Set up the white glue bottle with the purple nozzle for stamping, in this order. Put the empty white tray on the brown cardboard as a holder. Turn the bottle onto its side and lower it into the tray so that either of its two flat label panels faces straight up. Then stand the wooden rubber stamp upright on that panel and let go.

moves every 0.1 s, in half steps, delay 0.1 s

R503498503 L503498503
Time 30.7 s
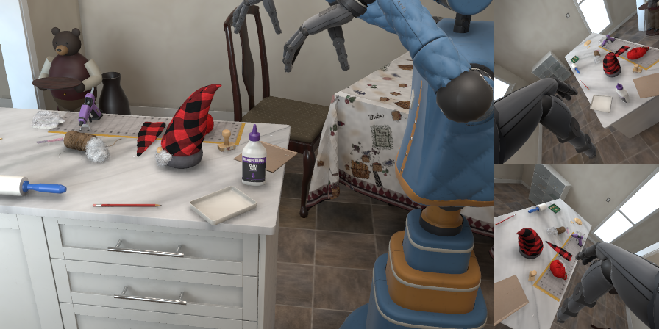C528 R508607656500600500401500513096t517487622i529606624m506607625r482607621e577595709 L539596545500600500599500487096t517513622i529394623m506393625r482393621e599590487

Lt500501499i500498499
Lt500508497i501491496m500495498r500498499
Lt500515492i502484491m500490494r499492495
Lt500519488i502479485m500482487r498485490
L504496501t500516488i502483487m500482486r498483488
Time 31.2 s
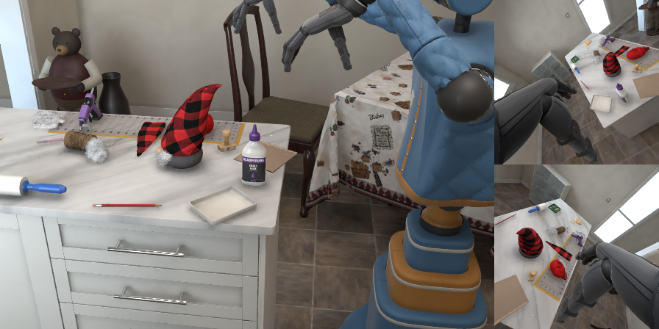C528 R508608656500600500401500513096t517487622i529606624m506607625r482607621e577595709 L539596545500600500599500487096t517521619i530387621m506388622r482390619e599590487

hold
Lt500505496i501496495m500493495r499492494
Lm500497498r499494495
L502498502t500500499i500501500m500500501r500498499
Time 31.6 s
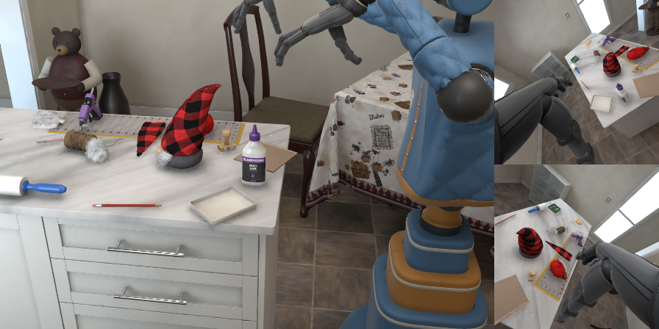C528 R508608656500600500401500513096t517487622i529606624m506607625r482607621e577595709 L539596545500600500599500487096t517536607i532371608m506370609r480373607e599590486

L495508503500502500500t500496502i499505504m500505504r501506504
L484524507500508500500r501506505
R502498500 L472544508500514502500t500495504i499505504m500506504r501506504
L459560511500520502500t500496505i500502502m500502502
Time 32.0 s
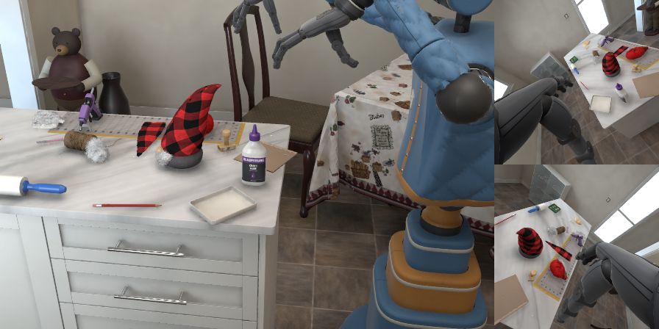C528 R508607656500600500401500513096t517487622i529606624m506607625r482607621e577595709 L537598545500600500599500485096t517533609i531375610m506373611r480375609e598592486

L450572513500522502500t500493505i500504502m500502501
L446580513502524500500t500500501i500502502m500502502
L446582513502524502500t500497502m500501500
L446582513502524502500t499487506i500507503m500504501e483520504
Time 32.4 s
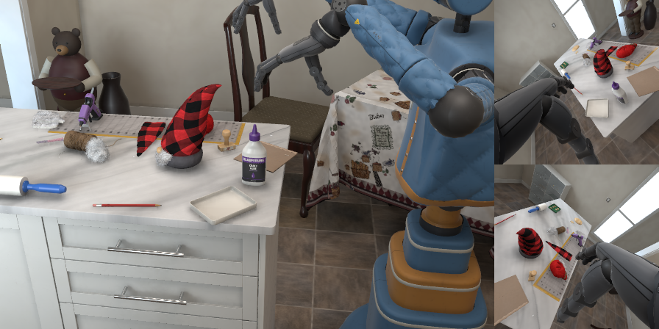C528 R508608656500600500401500513096t517487622i529606624m506607625r482607621e576595708 L526614547500600500595500469096t517528614i531379613m506376614r480378611e596598485

L444580512502524502500t500501500i500501500m500500501
L444580514502526502500i500498499
L444582514500526502500
L444582514502524502500
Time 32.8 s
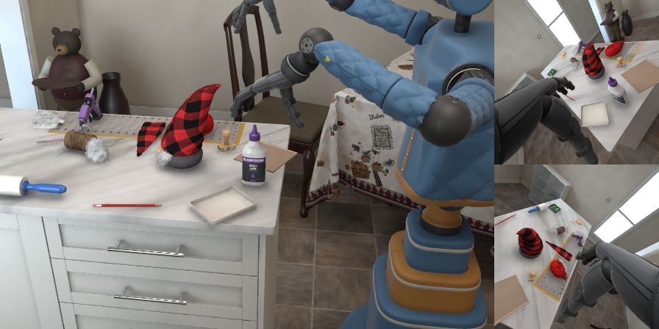C528 R508607656500600500401500513096t517487622i529606624m506607625r482607621e576595709 L513633550499600501587501451096t517526615i531380614m506377615r480378611e591603487

L446580514502524502500
L446580514501524504500
L444580514501524504500e451522536
L444582512500524502500
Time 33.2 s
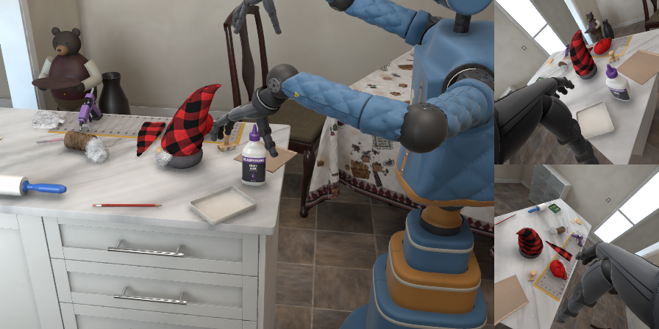C528 R508608656500600500401500513096t517487622i529606624m506607625r482607621e576595709 L500651552499600502577502436096t517529614i531378613m506377615r480378611e582609492

L448580511500522502500
L456578513502520502500
L471566510502514502500
L489548504500506502500
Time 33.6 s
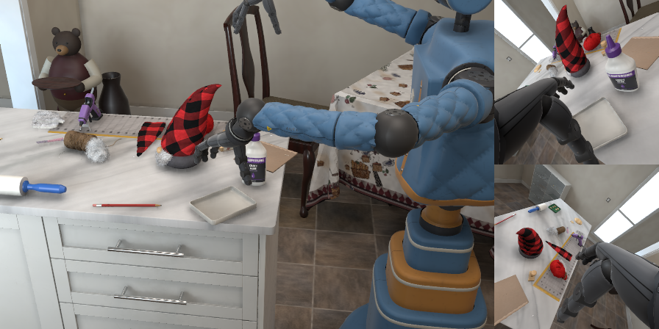C528 R508608656500600500401500513096t517487622i529606624m506607625r482607621e577595709 L488670555498600503564503424096t517529614i531378613m506377615r480378611e572616500

L500526500
hold
hold
L502496502
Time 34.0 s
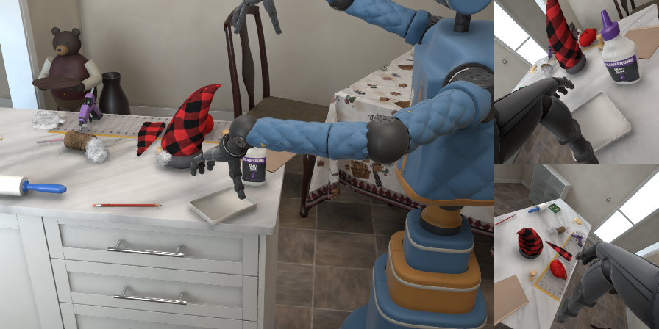C528 R508607656500600500401500513096t517487622i529606624m506607625r482607621e577594709 L487677555498600503562504422096t517529614i531378613m506377615r480378611e571620502

hold
L503508503
L505526503500502500500
L505542505
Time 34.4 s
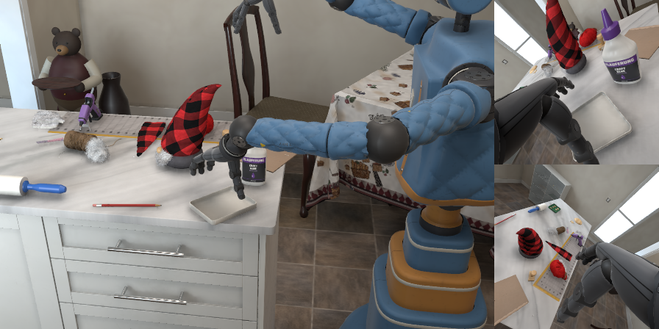C528 R508608656500600500401500513096t517487622i529606624m506607625r482607621e577594709 L487678555498600503562504422096t517529614i531378613m506377615r480378611e570620503

L503552505e491520512
L503550503
L502536500
L502520500
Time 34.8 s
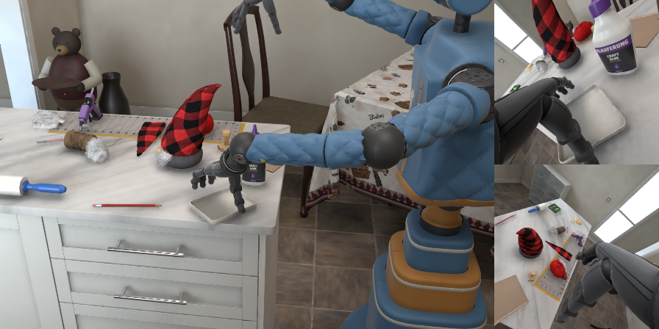C528 R508608656500600500401500513096t517487622i529606624m506607625r482607621e576595709 L487689556498600503562503421096t517529614i531378613m506377615r480378611e569624504

hold
hold
hold
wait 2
L505494503
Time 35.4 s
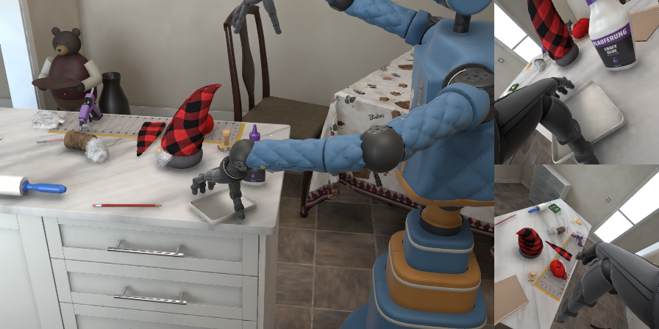C528 R508608656500600500401500513096t517487622i529606624m506607625r482607621e577595709 L487692555498600503562504421096t517529614i531378613m506377615r480378611e569626504

hold
L506494501
L504496501
hold
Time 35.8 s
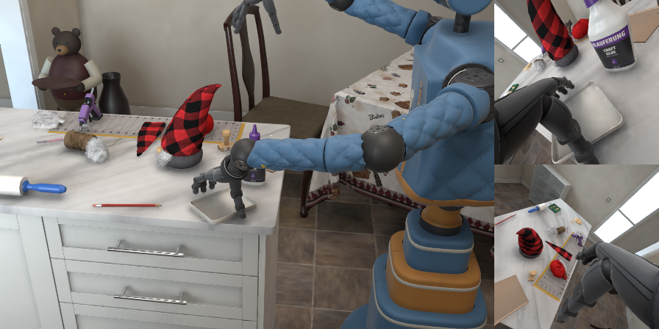C528 R508608656500600500401500513096t517487622i529606624m506607625r482607621e577595709 L487691556498600503562504421096t517529614i531378613m506377615r480378611e570626504

Lt500499501i500502502m500504502r500501501
Lt500495503i499505504m500506504r500503503
Lt500495502i499505504m500506504r500503503
Li499506504m500505503r500504503
Li499507504m500506503r501505503
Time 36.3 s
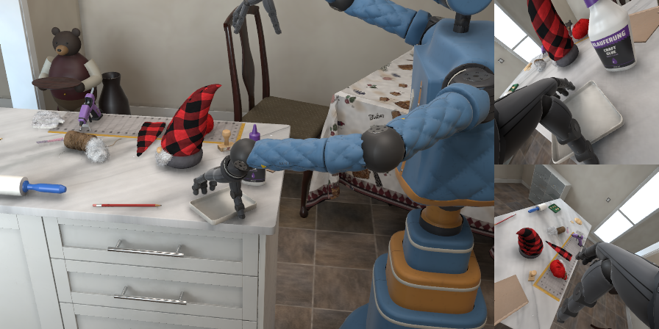C528 R508608656500600500401500513096t517487622i529606624m506607625r482607621e577595709 L487692556498600503562504421096t517526616i530382617m506382619r481380613e570626504

Li499507504m500505503r501505503
Lt500497501i499506504m500505503r500504503
Lt500496502i499505503m500504503r500504503
Lt500495502i499506502m500505502r500504503
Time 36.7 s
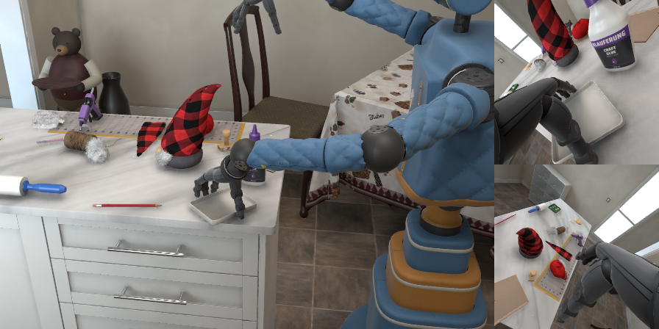C528 R508608656500600500401500513096t517487622i529606624m506607625r482607621e577595709 L487692556498600503562504421096t517523617i530390621m506389622r481386617e570626504

Lt500497501i499506502m500505501r501505503
Lt500499501i500501500m500505501r501506502
Lt499500500i500498499m500505500r501506501
Lt500500499m500501500r500505501
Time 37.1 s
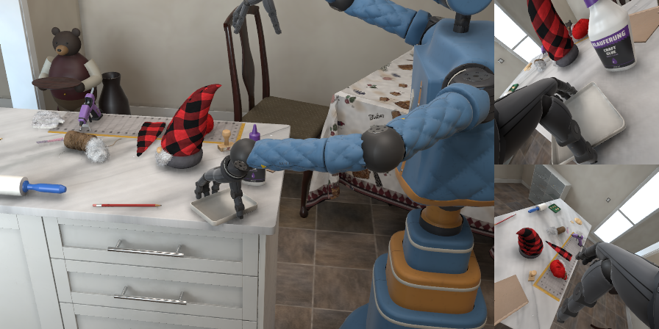C528 R508608656500600500401500513096t517487622i529606624m506607625r482607621e577595709 L487692556498600503562504421096t517519618i529394623m506394624r482392620e570626504

Lt500495502i500501501m500501501r500505500
Lt500490504i500504502m500502501
Lt500487505i500506502m500504501r500502501
Lr500504501
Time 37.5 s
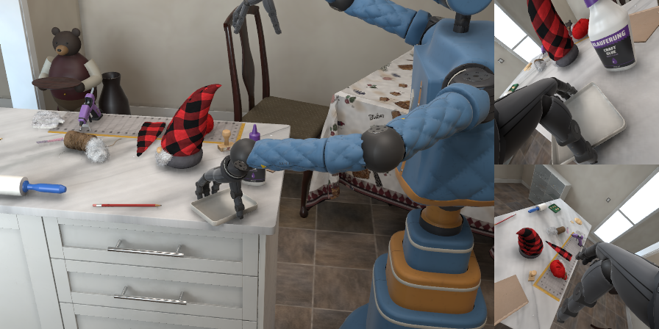C528 R508608656500600500401500513096t517487622i529606624m506607625r482607621e577595709 L487692556498600503562503421096t517519619i529393623m506395625r482396620e570626504

Lm500505501
Lt499491502i500506502r500505501
hold
hold
L503478503
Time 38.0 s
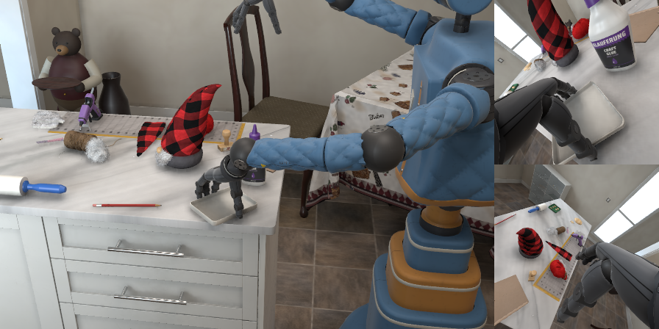C528 R508608656500600500401500513096t517487622i529606624m506607625r482607621e577595709 L487691556498600502562503421096t518516620i529392623m506394625r482394620e569626504

L508456502
L523432499
L544422496500498500500
L567426493500496500500t498493501i500508502m500507500r501506502e545458453
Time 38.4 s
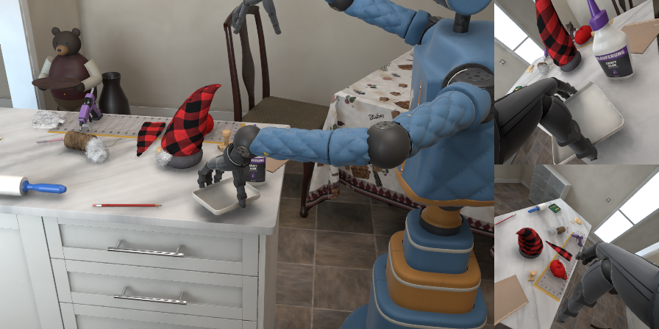C528 R508608656500600500401500513096t517487622i529606624m506607625r482607621e576595709 L490681555498600503562503421096t518516620i529392623m506394625r482394620e572622501

L586438491500496500500
L592442492500496500500
L594446494500496498500
L593446504500494498500
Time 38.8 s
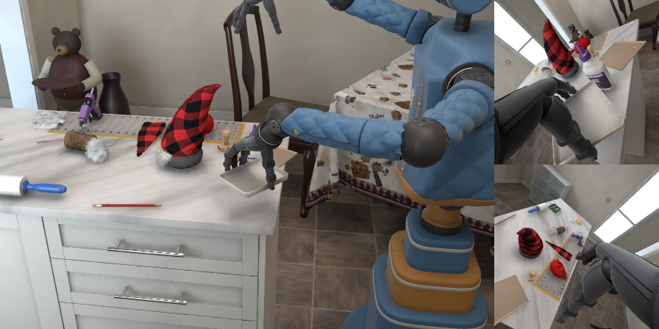C528 R508608656500600500401500513096t517487622i529606624m506607625r482607621e577594709 L508668553497600502564504424096t518516620i529393623m506394624r482395621e584615490

L592450519500494498500
L589456540500494498500
L583462558500494498500t497494501i500507502r501505501
L574470574500492500500
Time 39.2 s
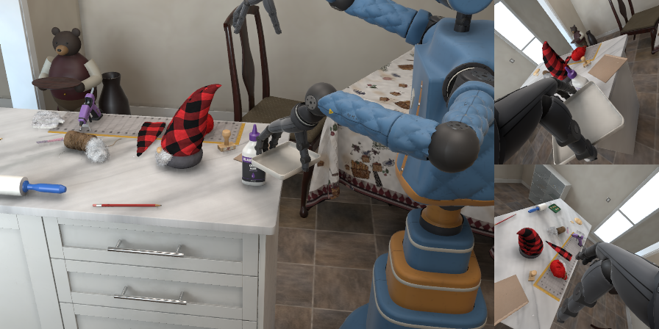C528 R508607656500600500401500513096t517487622i529606624m506607625r482607621e577594709 L528658559497600503568504427096t518516620i529393623m506394624r482395621e596613482

Re500502498 L563478584500492500500e467478519
L555486592500494498500
L548490597500494498500
L545492600500494498500
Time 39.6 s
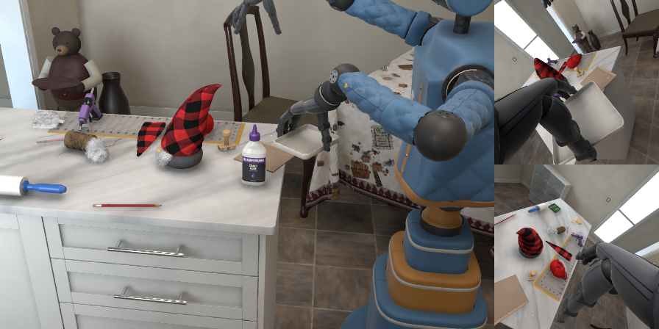C528 R508608656500600500401500513096t517487622i529606624m506607625r482607621e577595709 L540655577497600502572504431096t516517619i529394623m506395624r482395621e591609486

L543494600500494498500
L539498601500494500500
L535500602502492500500e423468596
L522508601502492500500e429474607
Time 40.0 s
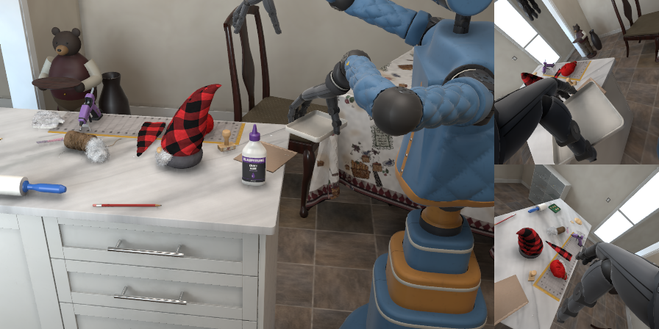C528 R508608656500600500401500513096t517487622i529606624m506607625r482607621e577594709 L549654599498600502575503434096t516517619i529394623m506395624r482395621e574604501

L502516599500492500500e434494612
L476530587500492500500e446516596
L449540571502494500500e461524575
L428548545502494500500
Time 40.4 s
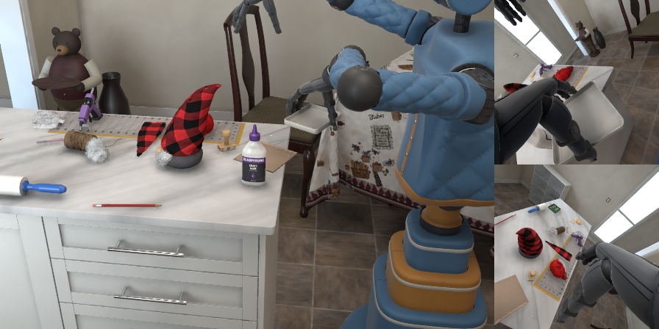C528 R508608657500600500401500513096t517487622i529606624m506607625r482607621e577594709 L546659619498600502579503439096t516517619i529394623m506395624r482395621e560601523

L417550524t499493502i500506502m500506501
L411550513502496500500
R504496499 L410552509
L419556506500496502500e490534524
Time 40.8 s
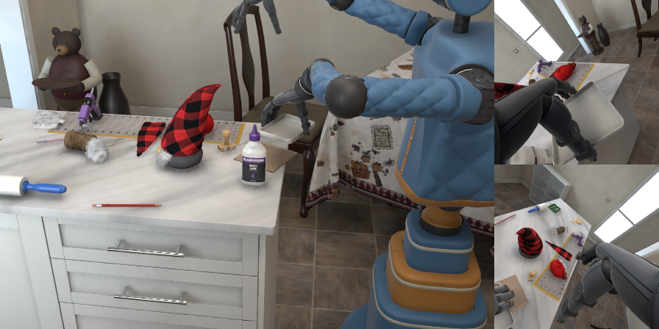C528 R508608656500600500401500513096t517487622i529606624m506607625r482607621e577594709 L528671626498600502581503442096t516517620i529394623m506395624r482395621e555609532

L432558503500496502500e492532525
L461550501
L486542497
L499522496
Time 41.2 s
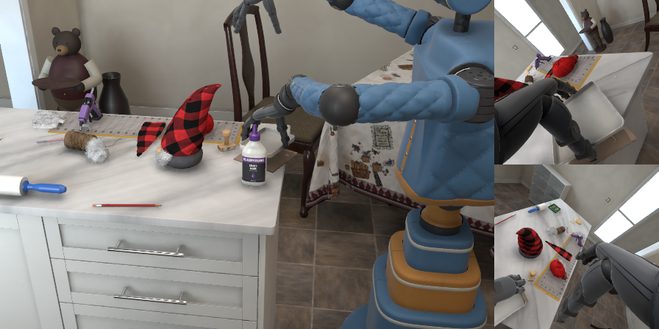C528 R508607656500600500401500513096t517487622i529606624m506607625r482607621e577594709 L516683627498600502582502443096t517517620i529394623m506395624r482395621e553616537

L501506496
hold
hold
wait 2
L500496498
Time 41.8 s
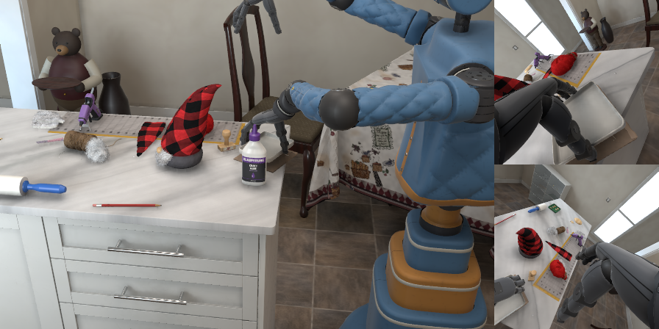C528 R508607656500600500401500513096t517487622i529606624m506607625r482607621e577594709 L516685627498600502582503443096t517517620i529394623m506395624r482395621e553618537

L501496496t500493501i500507502
hold
hold
hold
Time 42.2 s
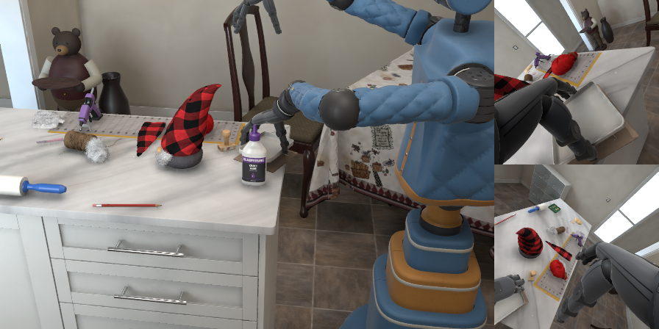C528 R508607656500600500401500513096t517487622i529606624m506607625r482607621e577594709 L516685626498600502582503443096t517517619i529394623m506395624r482395621e554618536

L502510502498500502500
L501524504493500503500
L502528502
L502520500
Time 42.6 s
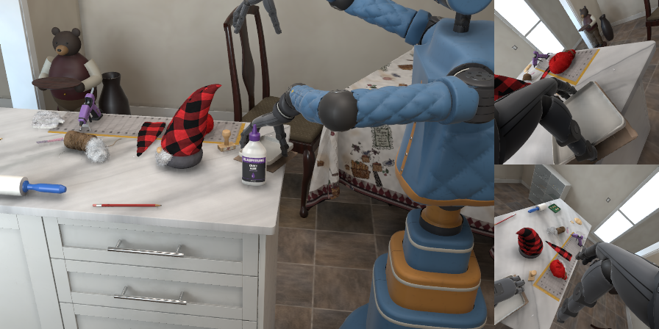C528 R508607656500600500401500513096t517487622i529606624m506607625r482607621e577594709 L515689627497600499582502443096t518517619i529394623m506395624r482395621e553620538

L504510501
hold
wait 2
Lt499497501i500503501m500503501r500502501
Lt500499500i500501500m500500501r500500501
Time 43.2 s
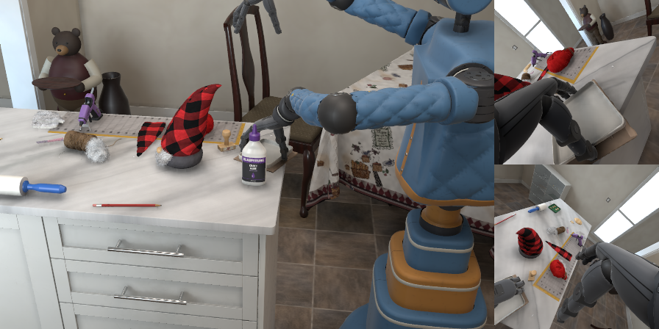C528 R508607656500600500401500513096t517487622i529606624m506607625r482607621e577594709 L515691627496600499582502443096t517517619i529393623m506394625r482395621e553622539

Lt500501499i500499499m500499500r500499500
Lt500502499i500498499m500499500r500499500
Lt500502499i500498499m500498499r500498499
Lt500503500i500497499m500497499r500497499
Lt500509497i501491495m500488493r499488493
Li501490494m500487492r499490494
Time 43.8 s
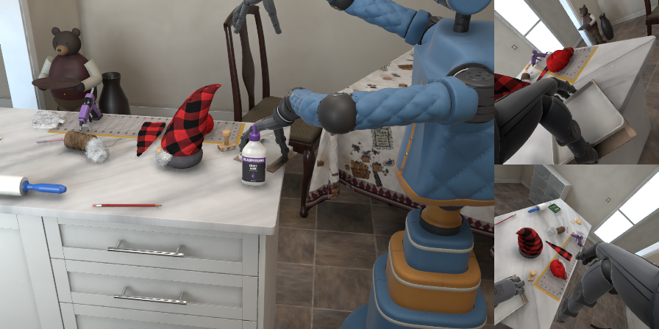C528 R508608656500600500401500513096t517487622i529606624m506607625r482607621e577594709 L516691627497600499582502443096t517521618i529391621m506392624r482392620e553622539

Lt500504498r499491494
L502498498r499495497
Li500498499
hold
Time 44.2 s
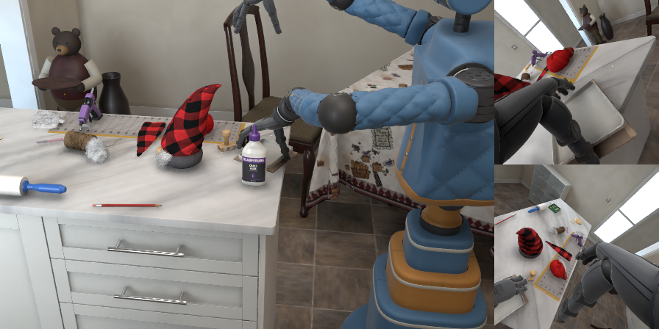C528 R508607656500600500401500513096t517487622i529606624m506607625r482607621e577594709 L515691627497600499582502443096t517527616i531381616m506379616r481380613e553622539

hold
L502478500t500495501i499507504m500506504r501507504
L502456500498498502500t500489505i499513508m500512508r501512508e500470502
L501444496488496506500t500488505i499513507m500513507r501513507e497456516
